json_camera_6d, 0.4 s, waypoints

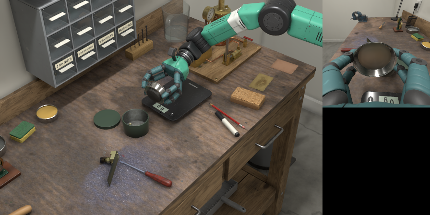R -20 -48 1639, -60 73 -32, -76 -40 51, 71, tips 19 -47 146, 18 40 146, -18 40 146, -18 -45 147. Camera 1153, -3 -77 -64
{"arm": {"position": [-0.020, -0.048, 1.639], "rotation": [-0.241, -0.554, -0.797, -0.760, -0.403, 0.510], "gripper": 0.071, "thumb": [0.019, -0.047, 0.146], "index": [0.018, 0.040, 0.146], "middle": [-0.018, 0.040, 0.146], "ring": [-0.018, -0.045, 0.147]}}

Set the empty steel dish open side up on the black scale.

{"arm": {"position": [0.051, -0.068, 1.672], "rotation": [-0.317, -0.169, -0.933, -0.895, -0.272, 0.354], "gripper": 0.056, "thumb": [0.019, -0.041, 0.147], "index": [0.018, 0.026, 0.144], "middle": [-0.018, 0.027, 0.145], "ring": [-0.018, -0.029, 0.145]}}
